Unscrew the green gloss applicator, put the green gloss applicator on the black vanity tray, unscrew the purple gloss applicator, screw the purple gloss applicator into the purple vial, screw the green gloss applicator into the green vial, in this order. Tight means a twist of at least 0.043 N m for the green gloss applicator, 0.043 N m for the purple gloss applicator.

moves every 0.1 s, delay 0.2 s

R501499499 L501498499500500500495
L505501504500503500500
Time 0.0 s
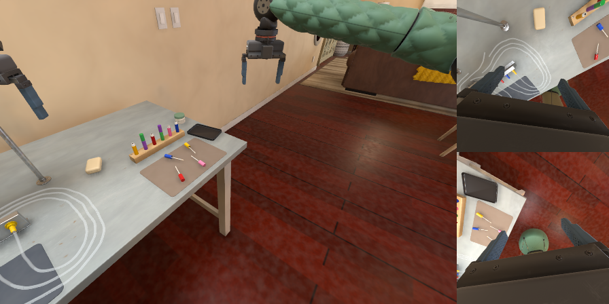C538 R524553418500600500600500508110e626518345 L372551346500600500600500508110e306522242

L510506511500507500486
L515511519500511500500
L519515526500515500491
L521517529501517500500e513482535
L522518529501518500490e515482536
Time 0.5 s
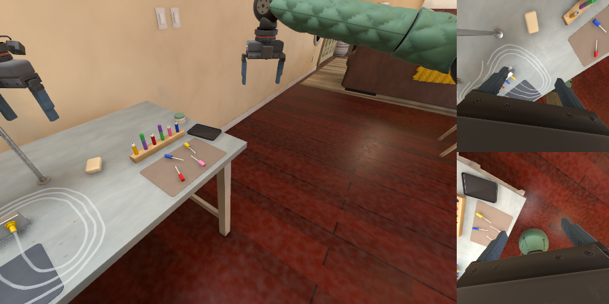C538 R524553418500600500600500508110e626518345 L376555353500600499600500495087e307519247

L522517529501517500500
L522517529501517500491
L521517529501518500500
L522517530500518500491
L522517530500517500500e520492540
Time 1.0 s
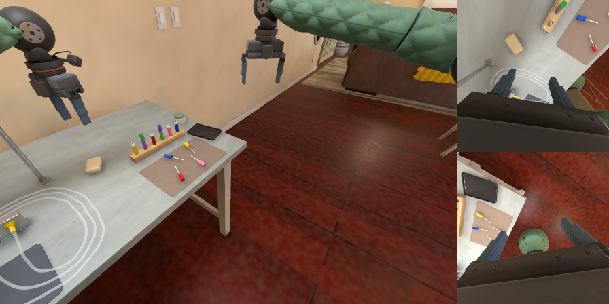C538 R524553418500600500600500508110e626518345 L388566370500600500593500462068e314511264

L522517529501517500491e520494539
L522518529501518500500e521498540
L521517529501517500491e521501539
L521517530501517500500e523503540
L522517529501517500495
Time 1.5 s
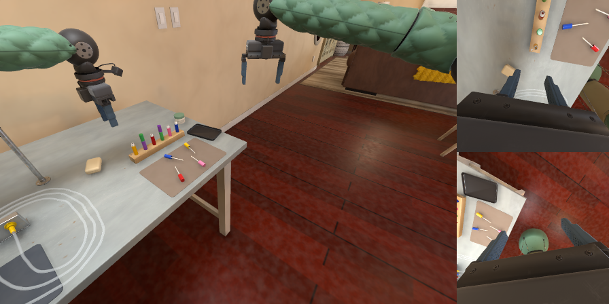C538 R524553418500600500600500508110e626517344 L399577387500600499575500433042e323508283

L520516525501515500500
L516514520501513500500
L510513513500508500500
L504512505500503500500
L501508500
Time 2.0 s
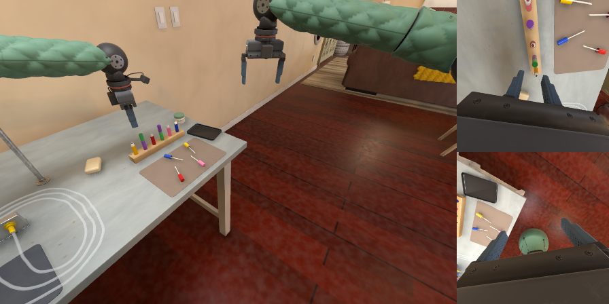C538 R524553417500600500600500508110e626517344 L409587401500600500553500415036e333510299

Le504502506
hold
hold
hold
hold
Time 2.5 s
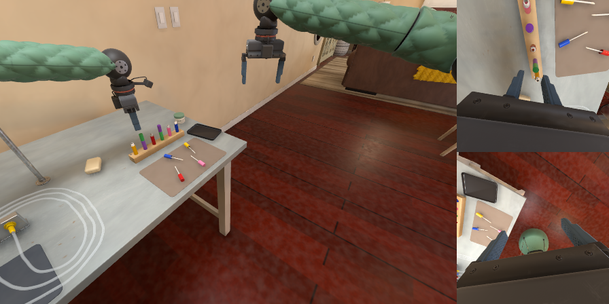C538 R524553417500600500600500508110e626517344 L409590402500600500552500415036e334511302

hold
L500497498
hold
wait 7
L503507497
L506516497500500500494
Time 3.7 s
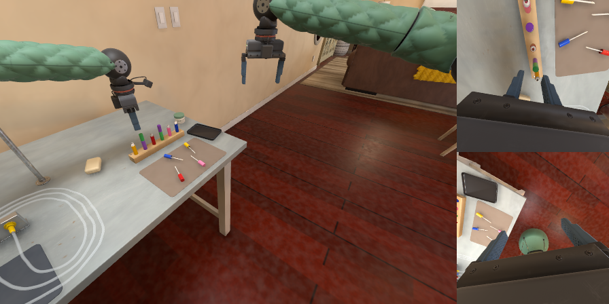C538 R524553418500600500600500508110e626517344 L409589402500600500552500415036e334511301

L505520497
L503519498501500500488e505508510
L501519498e505508510
L501514499e505508510
L501507499
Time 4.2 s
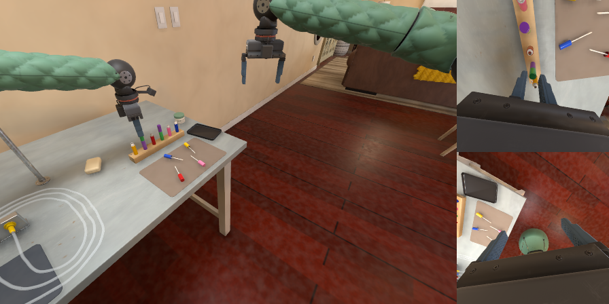C538 R524553418500600500600500508110e626517344 L411598401500600500552500415024e334514303

hold
hold
L500498499500500500483
hold
hold
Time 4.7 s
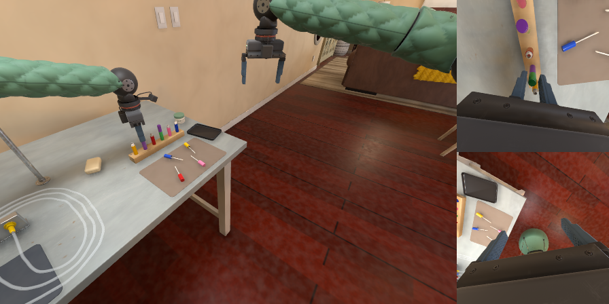C538 R524553417500600500600500508110e626517344 L411602401500600500552500415024e334515304

hold
L501498499500497500500
L501498499500479500500
L501498499500459500500e508496508
L501498499500450500500
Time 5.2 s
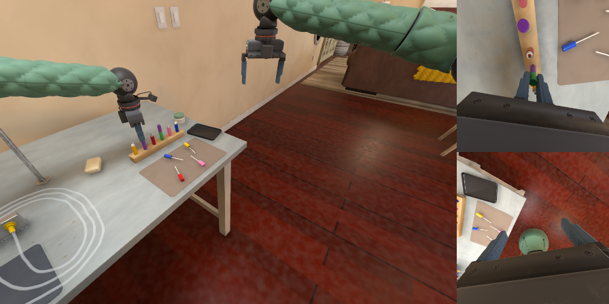C538 R524553417500600500600500508110e626517344 L411602401500600500554500416014e334515304

L501498499500449500500e509494508
L501498499500449500500
L501498499500451500500e510492508
L501498499500449500500
L501498499500450500500e510493508
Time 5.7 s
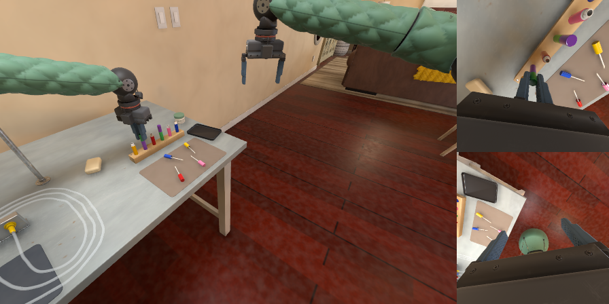C538 R524553418500600500600500508110e626517344 L411602401500600500599500488014e336511304

L500498499500449500500
L500498499500449500500e511491508
L500498499500449500500
L500498499500450500500e512490508
L500498499500450500500
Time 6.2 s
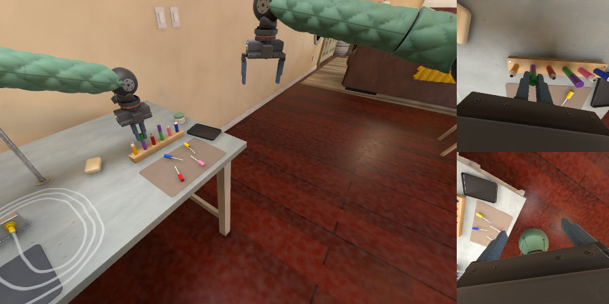C538 R524553418500600500600500508110e626517344 L411602401500600500565500576014e339505304

L500498498500449500500e513490508
L500498498500449500500
L500498498499453500510e514490509
L500498498499471500508
hold
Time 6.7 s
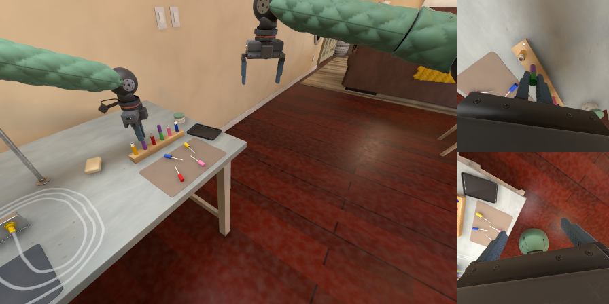C538 R524553418500600500600500508110e626517344 L411602401500600500474500597014e343497304

hold
L500498499500500500500
hold
hold
hold
hold
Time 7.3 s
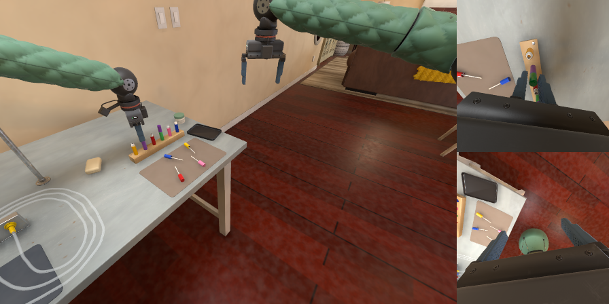C538 R524553418500600500600500508110e626517344 L411602401500600499450501587022e345495305

L501498499
hold
L501499499
L501499499
hold
L501498499500504500500e501510507
L501498499500522500500e485536506
L500499499501542500500e480546506
L498500499501550500500
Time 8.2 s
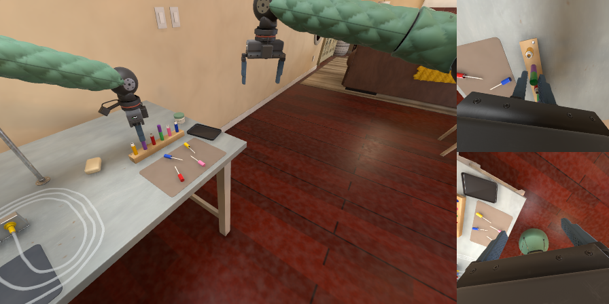C538 R524553418500600500600500508110e626517344 L411602401500600499457501590022e344495305

L500498499500552500500
R502498498 L501498499500552500500e500515508
L501499499500553500500
L501499499500552500500e500514507
R500499499 L501499499500552500500
